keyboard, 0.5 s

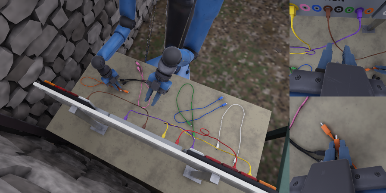R -224 1005 471, 33 91 -25, -76 10 -64, 11. L -12 746 279, -39 74 -54, -81 0 59, 26. Base. Camera 1042, -5 93 37, 100 5 0

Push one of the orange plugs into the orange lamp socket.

R> a52 r68 s2 i4 e32 j3 x11
